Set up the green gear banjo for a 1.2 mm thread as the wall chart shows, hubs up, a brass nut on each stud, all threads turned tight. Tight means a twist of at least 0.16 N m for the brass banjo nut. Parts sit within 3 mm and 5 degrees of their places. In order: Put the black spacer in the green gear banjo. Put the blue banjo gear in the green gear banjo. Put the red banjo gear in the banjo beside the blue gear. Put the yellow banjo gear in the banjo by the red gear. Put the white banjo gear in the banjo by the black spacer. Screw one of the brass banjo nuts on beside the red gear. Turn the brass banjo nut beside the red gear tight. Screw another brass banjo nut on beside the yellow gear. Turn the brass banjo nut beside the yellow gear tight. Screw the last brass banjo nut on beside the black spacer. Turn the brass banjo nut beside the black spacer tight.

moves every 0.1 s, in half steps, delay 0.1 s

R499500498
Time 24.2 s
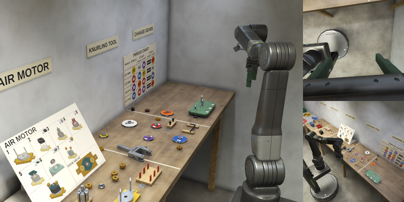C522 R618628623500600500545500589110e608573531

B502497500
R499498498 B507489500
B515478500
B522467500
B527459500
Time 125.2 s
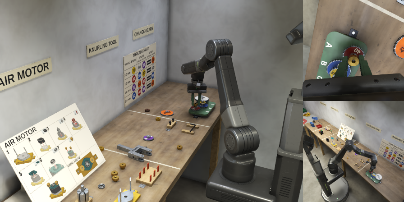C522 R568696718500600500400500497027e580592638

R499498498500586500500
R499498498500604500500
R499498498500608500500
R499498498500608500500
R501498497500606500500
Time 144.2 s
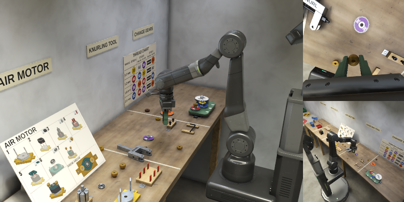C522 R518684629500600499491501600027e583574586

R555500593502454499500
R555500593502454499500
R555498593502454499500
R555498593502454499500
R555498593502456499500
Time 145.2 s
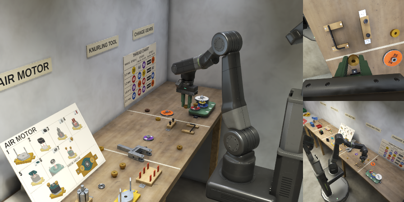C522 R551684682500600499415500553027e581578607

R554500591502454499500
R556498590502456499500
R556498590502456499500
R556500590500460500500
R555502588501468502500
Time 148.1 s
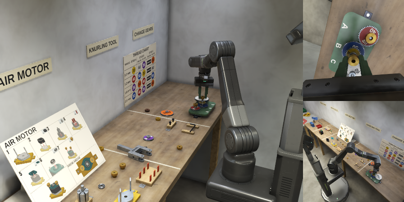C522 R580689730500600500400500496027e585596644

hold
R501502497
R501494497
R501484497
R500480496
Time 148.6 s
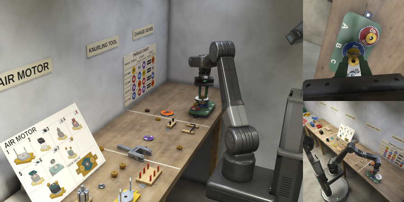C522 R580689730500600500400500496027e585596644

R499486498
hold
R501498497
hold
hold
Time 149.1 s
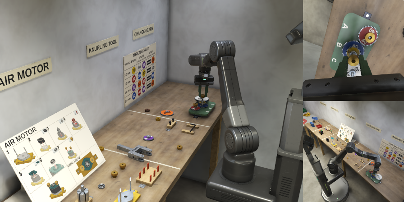C522 R580687730500600500400500496027e585595644

R502502499
R502508499
R502514499
R501516497
R501514497
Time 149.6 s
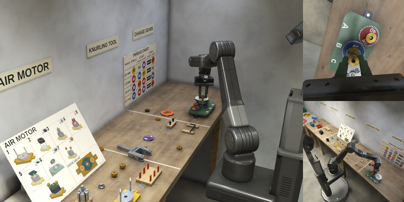C522 R580689730500600500400500496027e585596644

R501508497
R501504497
hold
hold
R501500497500542500500
R501500497500586500500
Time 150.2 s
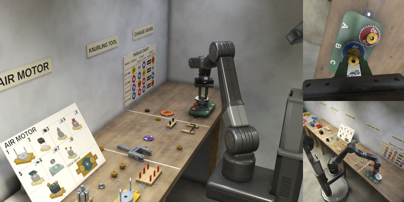C522 R580691730500600500400500496027e585596645

R501500497500600500500
R501500497500602500500
R501500497500602500500
R501500497500602500500
R503500496500602500500
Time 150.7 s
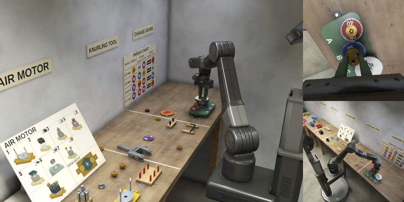C522 R580691730500600500436500576027e585596645

R503500496500602500500
R503500496499602498500
R503500496499602498500
R502500495500602500500
R502500495500602500500
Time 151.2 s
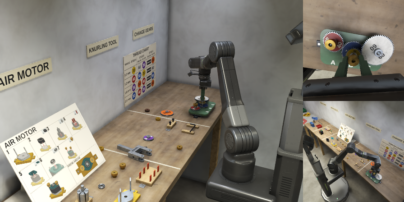C522 R580691731500600500527500596027e585596645

R502500495500602500500
R502500495500602500500
R502500495498602501500
R502500495498602501500
R502498495500602500500
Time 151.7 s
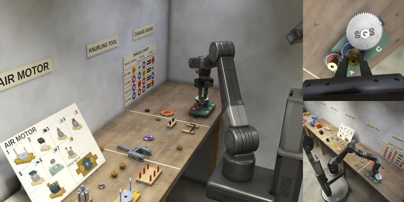C522 R580691731500600501595500531027e585596645

R502498495498602501500
R502498495498602501500
R502498495500602500500
R500498496500602500500
R500498496498602501500
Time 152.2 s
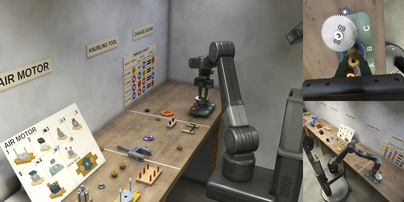C522 R580691731500600501579500439027e585596645

R500498496500602500500
R500498496500602500500
R500498496500602500500
R500498496500602500500
R500498496500602500500
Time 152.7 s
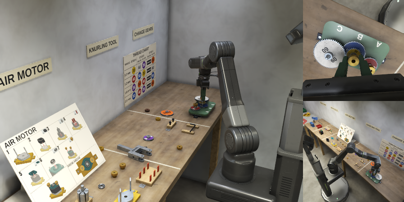C522 R580691731500600500493500400027e585596645

R500498496500602500500
R500498496500602500500
R500498496500594500510
R500498496500558500508
R501498497500520500500
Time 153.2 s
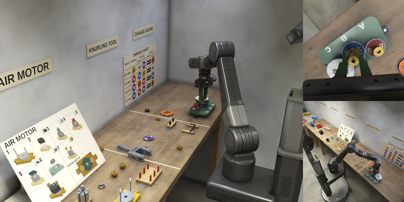C522 R580691730500600500415500448027e585596645

hold
hold
hold
hold
hold
R501498497500454500500
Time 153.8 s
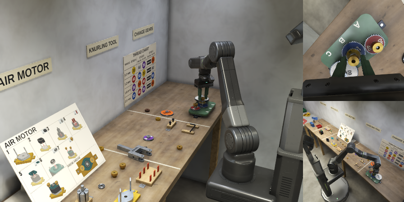C522 R580691730500600500410500456035e585596645

R501498497500410500500
R499498498501394502500
R499498498501392502500
R501498497500392500500
R501498497500394500500
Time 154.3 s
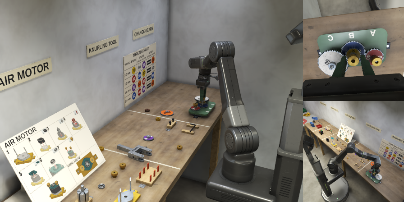C522 R580691730500600500465500406035e585596645

R501498497500394500500
R501498497500392500500
R501498497500392500500
R501498497500394500500
R501498497500394500500
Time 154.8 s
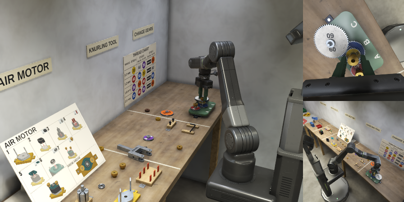C522 R580691730500600500562500422035e585596645

R499498498500392500500
R499498498500392500500
R501498497500392500500
R501498497500392500500
R501498497500394500500
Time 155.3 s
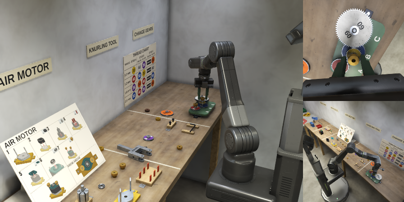C522 R580691730500600500599500513035e585596645

R501498497500394500500
R501498497500392500500
R501496497500392500500
R501498497500394500500
R501498497500394500500
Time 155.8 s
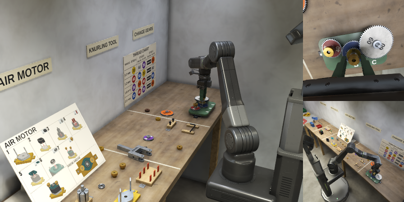C522 R580691730500600500540500592035e585596645

R501498497500392500500
R499498498501392502500
R499498498501392502500
R501498497500392500500
R501498497500394500500
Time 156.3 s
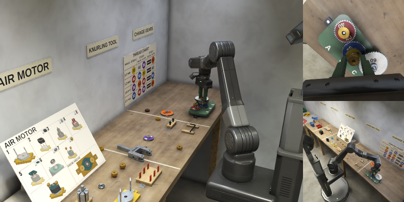C522 R580691730500600500442500582035e585596645

R501498497500394500500
R502498499500400500500
R501498497500438500500
R501498497
hold
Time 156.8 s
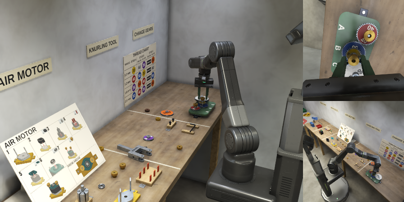C522 R580691730500600500400500508035e585596645

R501498497501500502466
hold
hold
hold
hold
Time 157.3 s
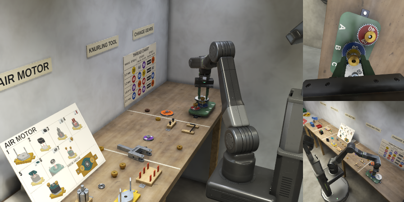C522 R580691730499600500400500507029e585596645

hold
R501498497500508500500
R501498497500546500500
R501498497500586500500
R502498499499602498500
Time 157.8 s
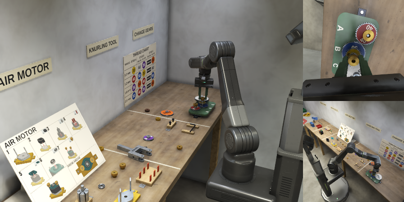C522 R580691730499600500402499522027e585596645

R502498499499606498500
R502498499500608500500
R503498496499608498500
R503498496499608498500
R503498496499608498500
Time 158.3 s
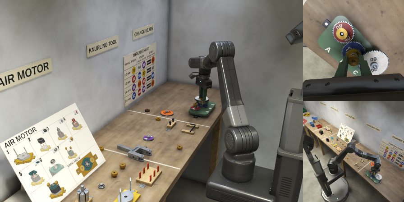C522 R580691730500600500466500594027e585596645

R503498496499606498500
R504498495500606500500
R504498495500608500500
R503498494499608498500
R503498494497608499500
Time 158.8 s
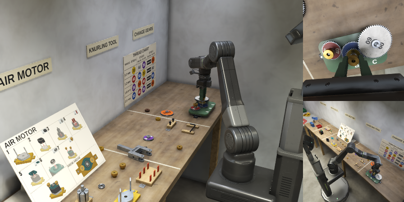C522 R580691731499600501563500577027e585596645

R503498494498608501500
R503498494500608500500
R501498493498608501500
R501498493498606501500
R501498493498606501500
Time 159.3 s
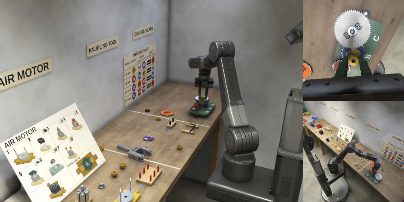C522 R580691731500600501599500485027e585596645

R501498493498608501500
R501498493498608501500
R499498494498608501500
R499498494498608501500
R499498494500606500500
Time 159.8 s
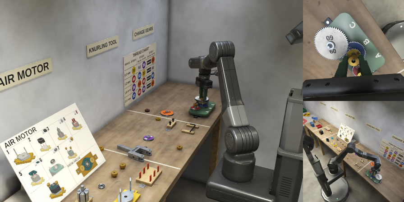C522 R581691731500600500539500408027e585596645

R500498496500606500500
R498498496499608503500
R498498496501608502500
R498498496500608500500
R498498496500600500510
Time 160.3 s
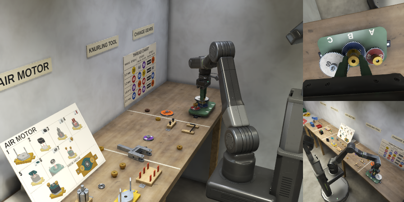C522 R581691730500600500441500419027e585596645

R499498498500562500507
hold
hold
hold
hold
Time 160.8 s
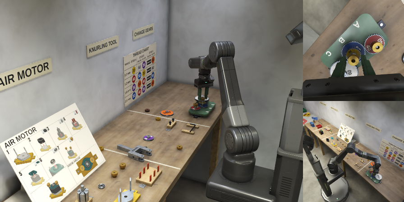C522 R580691730500600500410500456034e585596645

hold
hold
R501498497500454500500
R501498497500410500500
R501498497501394502500
R501498497501392502500
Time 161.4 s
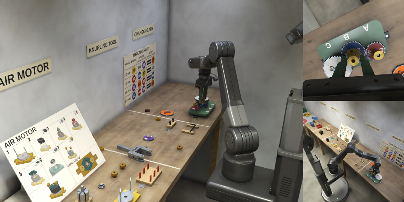C522 R580691730500600500438500422034e585596645

R501498497500392500500
R501498497500394500500
R501498497500394500500
R501498497500392500500
R499498498500392500500
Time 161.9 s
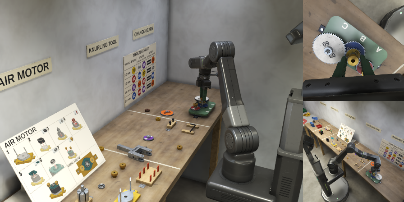C522 R580691730500600500535500406034e585596645

R499498498500394500500
R501500497500394500500
R501500497500392500500
R501498497500392500500
R501498497500392500500
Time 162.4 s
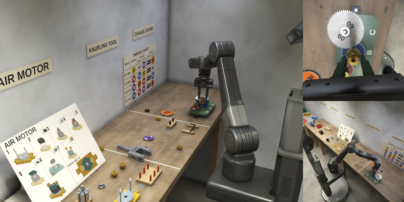C522 R580691730500600500598500482034e585596645

R501498497500392500500
R501498497500394500500
R501498497500394500500
R501498497500392500500
R501498497500392500500
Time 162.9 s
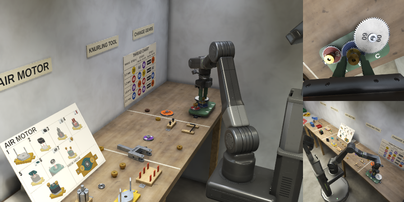C522 R580691730500600500566500575034e585596645

R501498497500392500500
R499498498500394500500
R499498498500394500500
R501498497500392500500
R501498497501392502500
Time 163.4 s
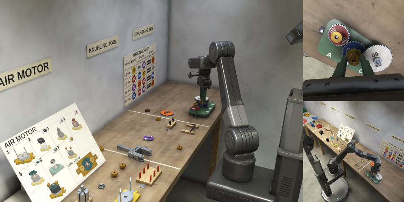C522 R580691730500600500470500595034e585596645

R501498497501394502500
R501498497500394500500
R501498497500392500500
R502498499500400500500
R502498499500438500500
